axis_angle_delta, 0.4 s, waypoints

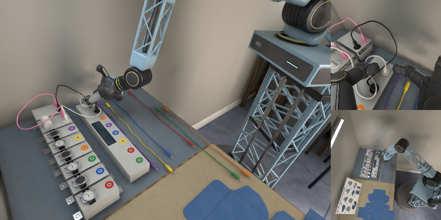R 886 -110 99, 71 -42 -56, -51 -86 -1, 28, tips 0 -27 159, 30 122 159, 0 25 160, -30 123 159. Base. Camera 756 662 612, -22 -76 -61, -97 21 9

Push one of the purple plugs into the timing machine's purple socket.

position: -3.4 -1.2 3.8; rotation: 0.43 0.37 -0.82 11.2; gripper: 2.8; thumb: 0.0 -0.1 0.0; index: 0.0 0.4 -0.3; middle: 0.0 0.0 0.0; ring: 0.0 0.2 -0.2
base: 0.0 0.0 0.0
